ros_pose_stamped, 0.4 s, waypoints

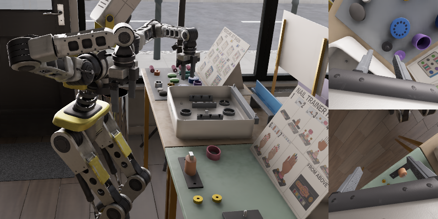R 295 -360 265, 0 0 -100, 0 100 0, 110. L 295 374 109, 1 0 -100, 50 87 0, 50. Base. Camera 765 -1352 740, -29 86 -42, 94 34 4
right_pose: {position: {x: 0.2948, y: -0.3596, z: 0.2651}, orientation: {x: 0.000, y: -1.000, z: 0.000, w: 0.000}}
right_gripper: {position: 0.1100}
left_pose: {position: {x: 0.2955, y: 0.3735, z: 0.1092}, orientation: {x: 0.257, y: 0.966, z: 0.002, w: 0.003}}
left_gripper: {position: 0.0499}
base: {forward: 0.0000, left: 0.0000, turn_left: 0.000}

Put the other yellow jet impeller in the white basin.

right_pose: {position: {x: 0.2948, y: -0.3597, z: 0.2651}, orientation: {x: 0.000, y: -1.000, z: 0.001, w: 0.000}}
left_pose: {position: {x: 0.1906, y: 0.4646, z: 0.0876}, orientation: {x: 0.341, y: 0.940, z: 0.000, w: 0.000}}
